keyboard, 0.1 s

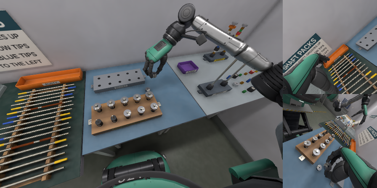R 69 296 334, 0 100 0, -89 0 -46, 21, tips 15 27 124, 24 64 126, 6 63 125, -10 43 55, -22 42 51. L -438 173 166, 0 100 0, 18 0 -98, 96, tips 15 12 123, 21 -106 124, 4 -106 125, -13 -107 122, -28 -104 102. Camera 419, 3 81 58, 100 -4 0

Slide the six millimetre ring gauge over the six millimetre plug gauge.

R> a15 s16 x15
